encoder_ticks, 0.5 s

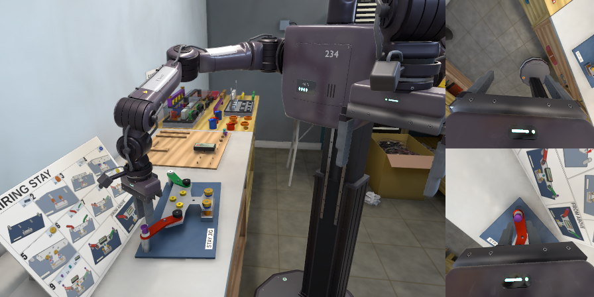R joints 89 23 -110 59 -72 9 120, 603 -197 975, 0 0 -100, 14 -99 0, 28. L joints -25 137 34 105 -77 40 134, 461 305 1247, 0 0 -100, 0 -100 0, 110. Torso joints 852. Base. Camera 880 428 1441, -62 -69 -39, -74 67 -2
3065,2314,801,2723,1226,2155,3409,28,1764,3608,2438,3239,1172,2502,3571,110,852,0,0,2048

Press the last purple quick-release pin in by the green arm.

3153,2570,732,3090,1260,2098,3346,31,1762,3607,2437,3239,1174,2500,3572,110,853,0,0,2048
